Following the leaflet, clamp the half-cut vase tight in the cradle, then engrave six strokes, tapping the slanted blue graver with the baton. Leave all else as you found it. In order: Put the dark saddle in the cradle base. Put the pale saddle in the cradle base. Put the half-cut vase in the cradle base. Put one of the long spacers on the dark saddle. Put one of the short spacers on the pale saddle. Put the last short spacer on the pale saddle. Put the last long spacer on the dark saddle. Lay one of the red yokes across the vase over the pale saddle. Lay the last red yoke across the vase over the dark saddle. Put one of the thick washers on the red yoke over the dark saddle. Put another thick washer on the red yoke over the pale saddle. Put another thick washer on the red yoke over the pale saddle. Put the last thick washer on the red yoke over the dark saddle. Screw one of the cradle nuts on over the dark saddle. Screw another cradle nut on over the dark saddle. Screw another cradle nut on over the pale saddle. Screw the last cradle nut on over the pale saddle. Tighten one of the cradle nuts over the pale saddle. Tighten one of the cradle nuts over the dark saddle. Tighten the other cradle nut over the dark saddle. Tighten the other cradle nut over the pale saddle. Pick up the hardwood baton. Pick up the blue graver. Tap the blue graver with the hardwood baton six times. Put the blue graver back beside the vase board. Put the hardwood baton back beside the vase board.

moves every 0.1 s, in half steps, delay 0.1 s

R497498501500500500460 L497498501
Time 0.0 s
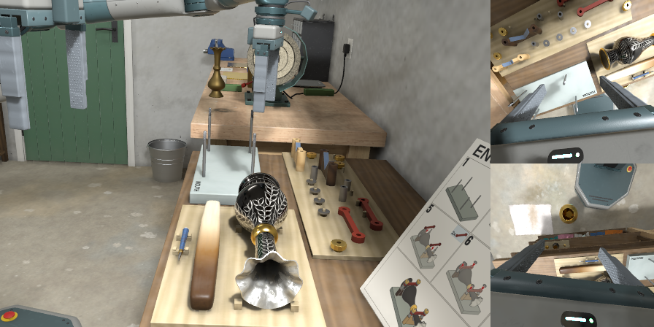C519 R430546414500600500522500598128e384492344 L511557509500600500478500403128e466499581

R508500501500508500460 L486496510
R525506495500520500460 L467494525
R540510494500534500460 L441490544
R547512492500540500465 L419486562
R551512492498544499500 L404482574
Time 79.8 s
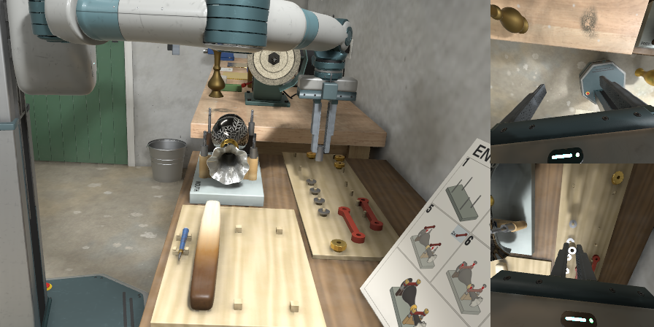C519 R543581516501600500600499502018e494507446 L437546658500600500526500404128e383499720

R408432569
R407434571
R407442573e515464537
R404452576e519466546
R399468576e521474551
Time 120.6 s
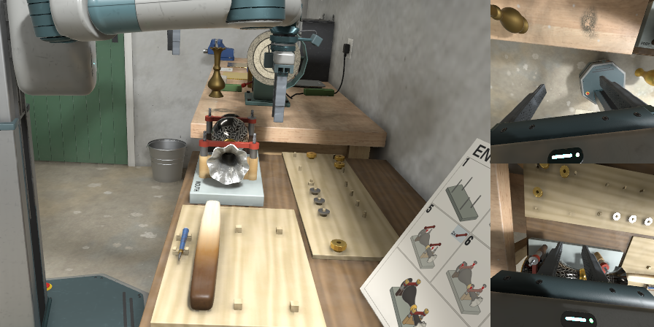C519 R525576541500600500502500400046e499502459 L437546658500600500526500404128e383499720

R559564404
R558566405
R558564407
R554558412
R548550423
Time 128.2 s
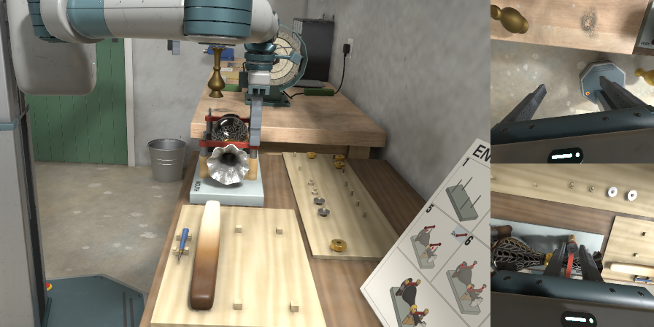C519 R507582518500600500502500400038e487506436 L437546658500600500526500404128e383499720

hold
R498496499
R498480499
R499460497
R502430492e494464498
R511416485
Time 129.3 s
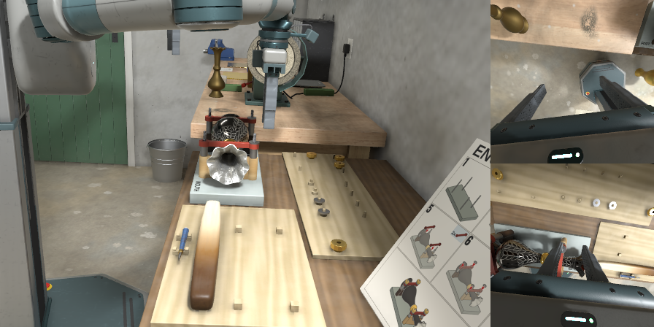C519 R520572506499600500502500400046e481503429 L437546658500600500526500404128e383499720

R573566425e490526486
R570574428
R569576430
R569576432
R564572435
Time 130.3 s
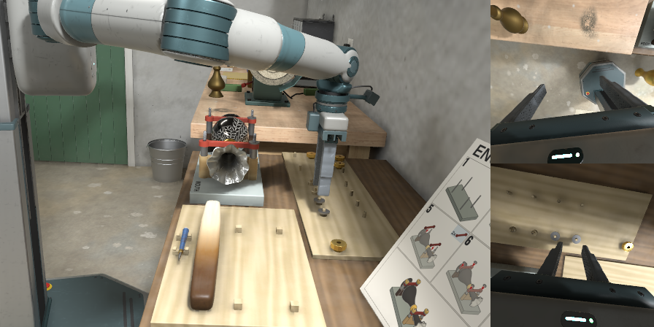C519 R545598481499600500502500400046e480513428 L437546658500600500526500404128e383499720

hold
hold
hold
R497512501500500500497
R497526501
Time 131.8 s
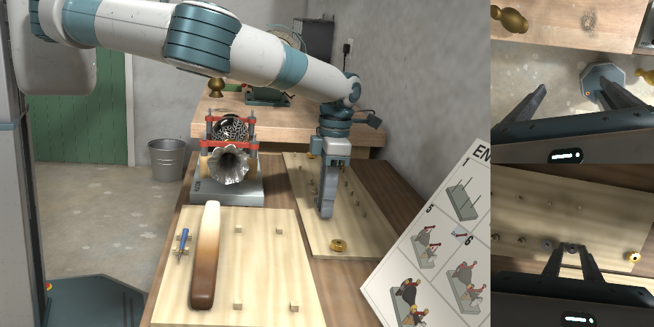C519 R546608480500600500502500400037e482517429 L437546658500600500526500404128e383499720

hold
R497498501500500500497
hold
R497498501500500500497
R498498499
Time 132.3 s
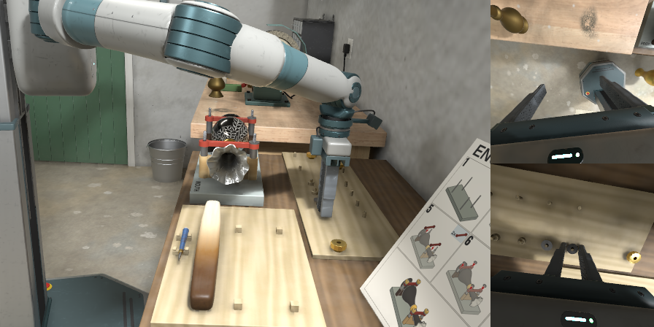C519 R546608480500600500502500400028e482517429 L437546658500600500526500404128e383499720

R498498499500500500497
hold
R498498499500500500497
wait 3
R496480499
R493458502
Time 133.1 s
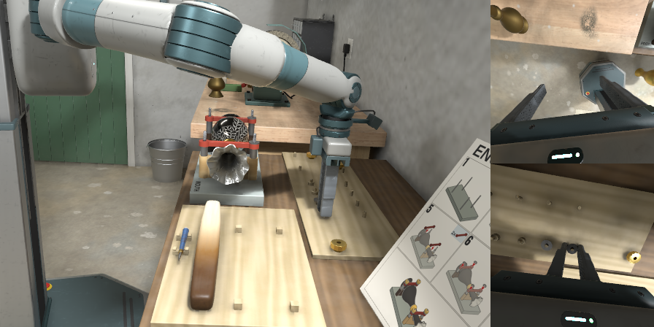C519 R546608480499600500502500400026e482517429 L437546658500600500526500404128e383499720

R480428510
R462410521
R441400531
R429402536
R424404538500500500500
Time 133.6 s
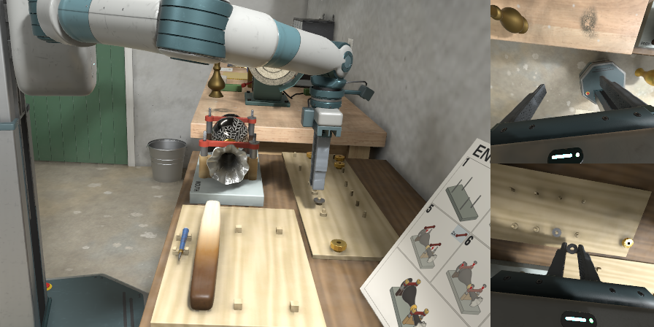C519 R538590484500600500502500400026e478510425 L437546658500600500526500404128e383499720

R422404540
R417410542e487462489
R411420547
R401442552
R393462557
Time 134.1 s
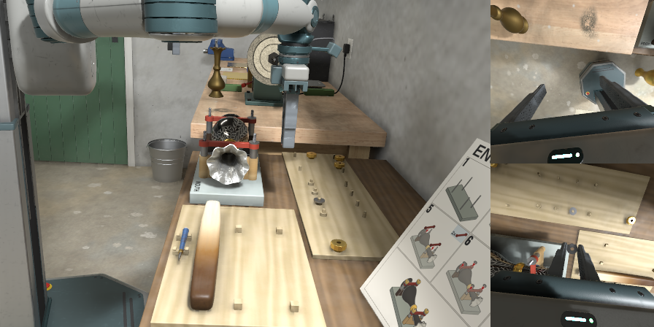C519 R520572494501600500502500400026e474503422 L437546658500600500526500404128e383499720

R386482559
R385492561
R383498561
R383498561
R386500559e532484538
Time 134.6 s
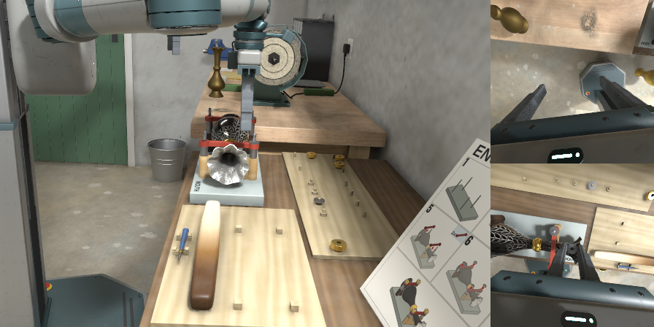C519 R496570507501600500502500400026e476502424 L437546658500600500526500404128e383499720

R391500557
R406506549
R424512540
R451518526
R472522514
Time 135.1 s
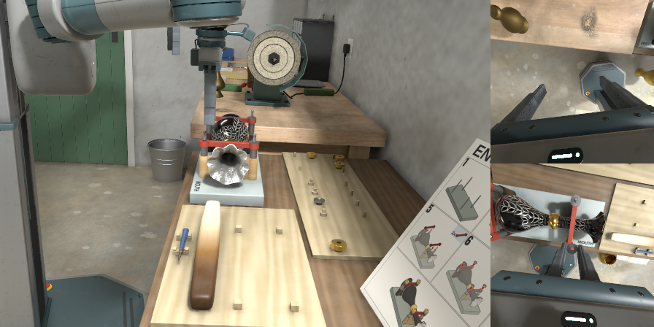C519 R478572517501600500502500400026e483500432 L437546658500600500526500404128e383499720

R488518504
hold
hold
hold
R499504497
R501512498
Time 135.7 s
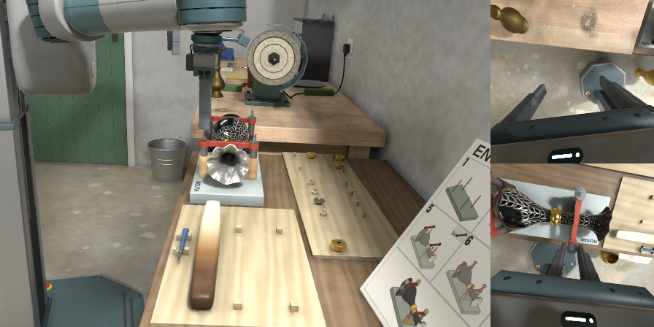C519 R477574517500600500502500400026e484501433 L437546658500600500526500404128e383499720

R501516498
R501516498
R498518499
R498522499
R496526499
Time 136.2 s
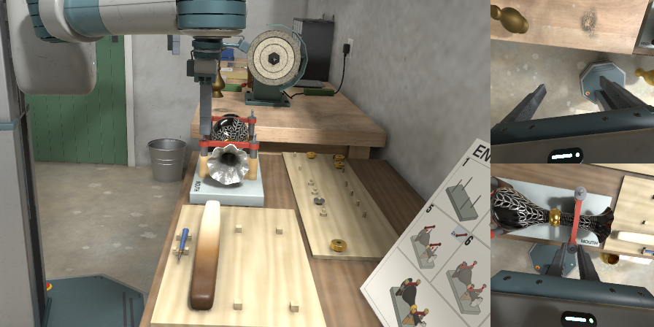C519 R477578517500600500502500400026e484504433 L437546658500600500526500404128e383499720

R498528499
R498520499
hold
hold
hold
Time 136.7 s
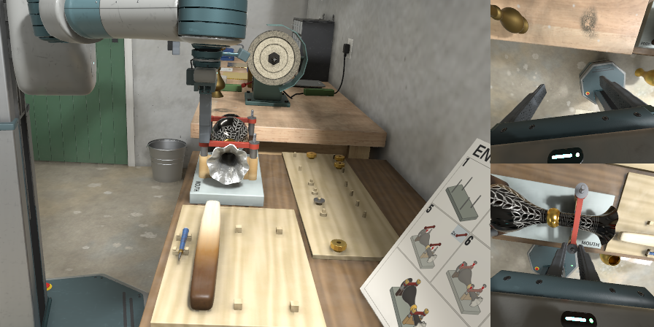C519 R477582517500600500502500400026e485506433 L437546658500600500526500404128e383499720

hold
hold
R498498499500500500512
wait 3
R499496497
R499480497e498484499
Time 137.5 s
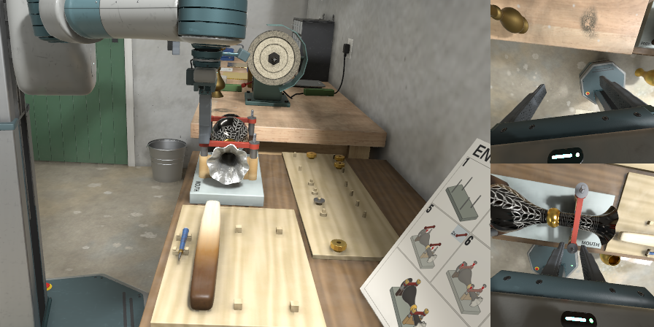C519 R477582517500600500502500400038e485506433 L437546658500600500526500404128e383499720

R501458498e496470499
R509430497e491458495
R524416491e485458489
R557434479e478476478
R593466467500500500508e476494475
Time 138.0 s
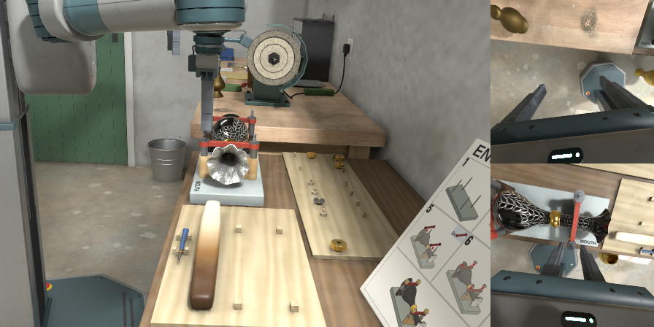C519 R481569516500600500502500400038e482499431 L437546658500600500526500404128e383499720

R616496460e482510479
R626506455e487516483
R628510456e494514492
R628512456e501514498
R623524458e508516507
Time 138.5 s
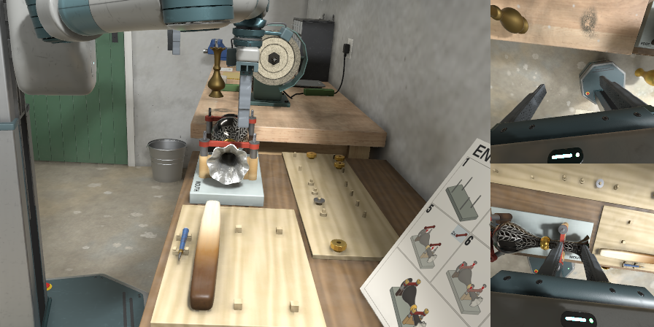C519 R505569508499600500502500400046e479501427 L437546658500600500526500404128e383499720

R619542459e511520510
R609566464
R597584467
R590592470
R583594470
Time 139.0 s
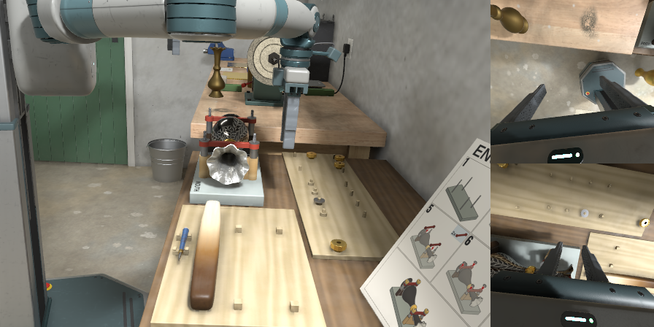C519 R531583500499600501502501400046e482507430 L437546658500600500526500404128e383499720

R576584474
R566572478
R550550483
R536534487
R521516494
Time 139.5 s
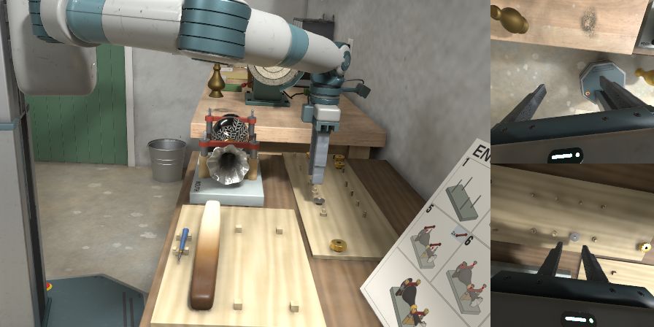C519 R544597495499600500502500400046e486513435 L437546658500600500526500404128e383499720

hold
hold
R498500499
hold
hold
R498512499500500500497
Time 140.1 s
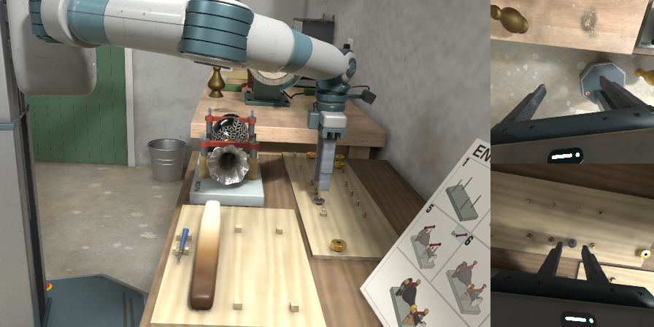C519 R546599494500600500502500400046e487514435 L437546658500600500526500404128e383499720

R498526499e506508508
R497540501500500500497e507514511
R498544499500500500497e507514511
R498538499500500500497
R498528499
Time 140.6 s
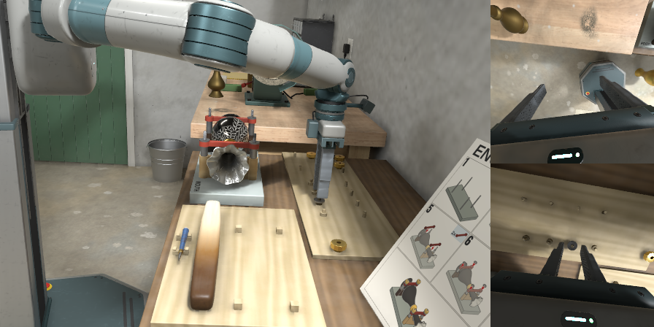C519 R546606494500600500502500400039e487516436 L437546658500600500526500404128e383499720

hold
hold
R499500502
R498500499500500500497
hold
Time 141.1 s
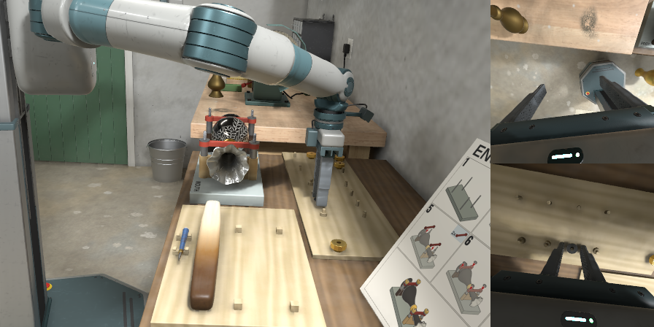C519 R546608495500600500502500400036e488517437 L437546658500600500526500404128e383499720

R498498499500500500497
hold
R498498499501500498497
hold
R498498499500500500497
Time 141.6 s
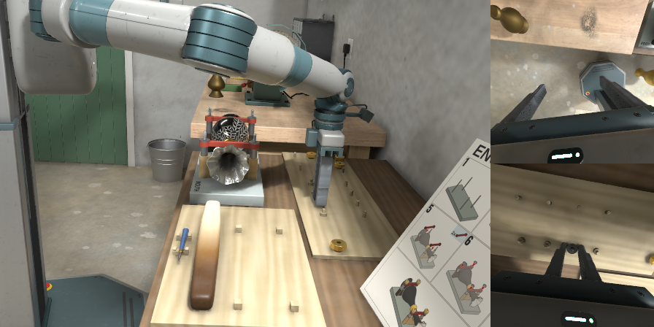C519 R546608494500600500502500400030e487517437 L437546658500600500526500404128e383499720

hold
R497498501500500500497
hold
R498498499500500500497
hold
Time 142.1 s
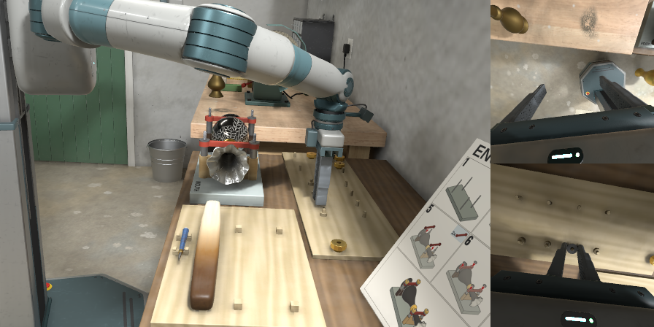C519 R546608495500600500502500400026e488517437 L437546658500600500526500404128e383499720

hold
hold
R497476501
R494454504
R478426522
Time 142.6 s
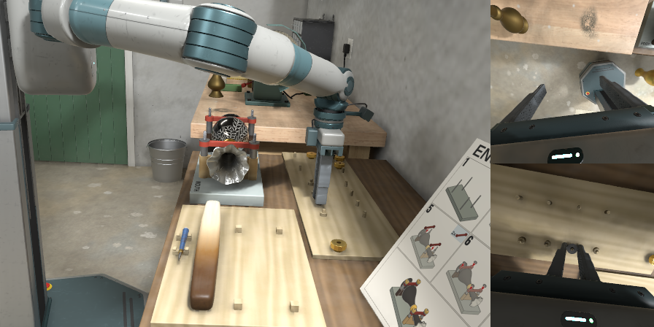C519 R546606495500600500502500400026e487516436 L437546658500600500526500404128e383499720

R460412539
R443406559
R433406569
R428410573e510456516
R427410575
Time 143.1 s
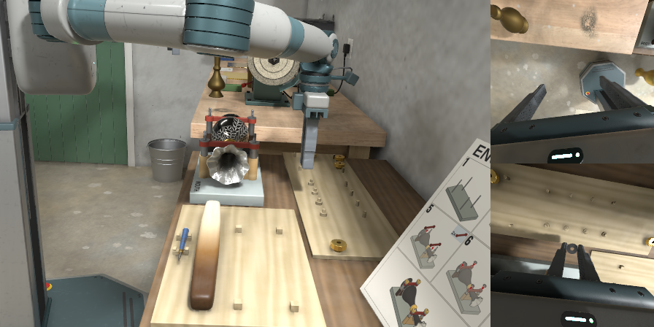C519 R535587507500600500502500400026e487508436 L437546658500600500526500404128e383499720

R424414576
R421420581
R417438586
R411456591
R408476596
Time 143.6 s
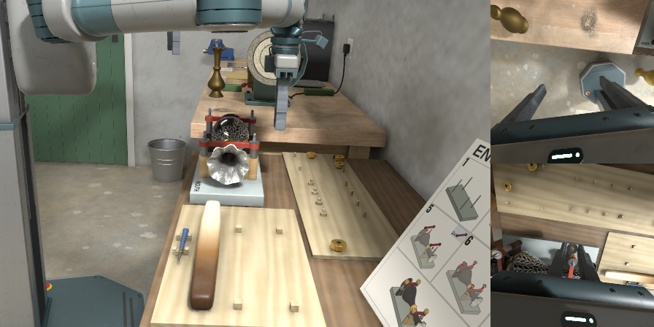C519 R516571527500600500502500400026e492500444 L437546658500600500526500404128e383499720

R405488597e537480573
R404496599e539482580
R405498597e539484593
R405500597e538490601
R405500597e535488604
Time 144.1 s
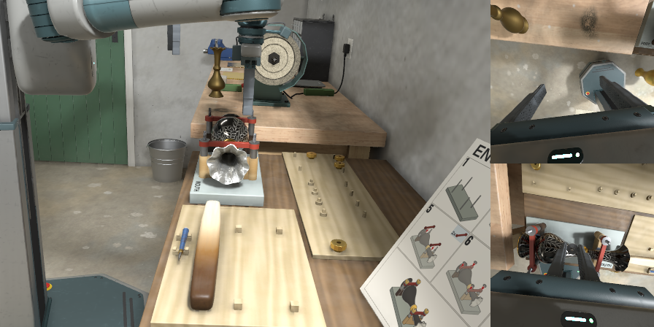C519 R498570546500600499502499400026e500496462 L437546658500600500526500404128e383499720

R405500597
R408498594
R418498583
R431498568
R451504547
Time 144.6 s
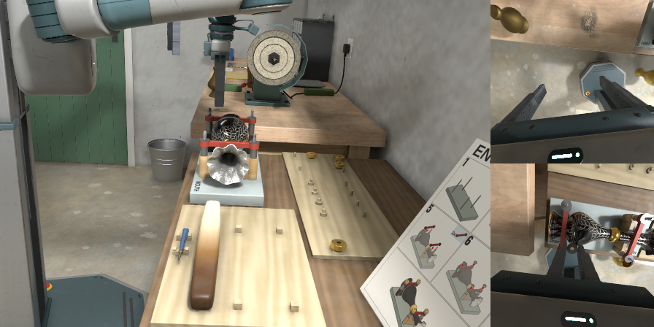C519 R480570566500600499502499400026e505494486 L437546658500600500526500404128e383499720

R467508529
R483508513
hold
R496500499
hold
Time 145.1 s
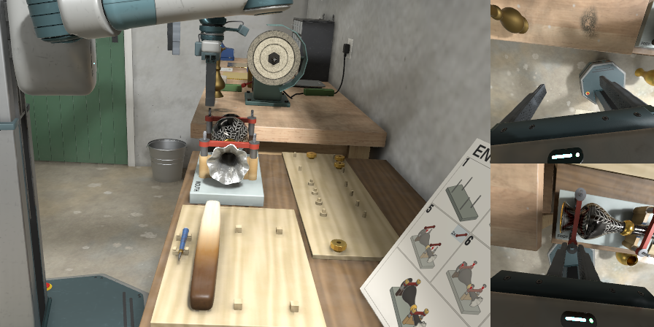C519 R476571570500600500502500400026e506494491 L437546658500600500526500404128e383499720

hold
hold
hold
R499498496
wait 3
R499506497
R499512497
R499516497
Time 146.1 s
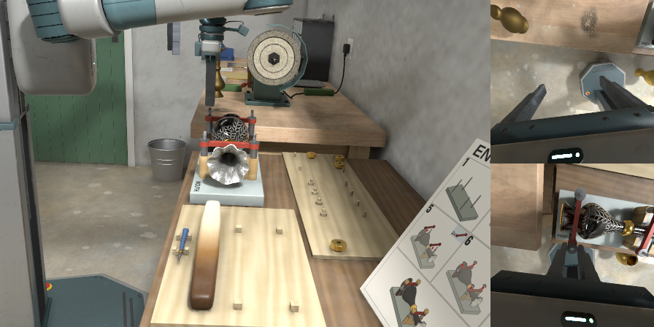C519 R476572570500600500502500400026e506495491 L437546658500600500526500404128e383499720

R499516497
R499518497
R499522497
R499526497
R499528497e503516505
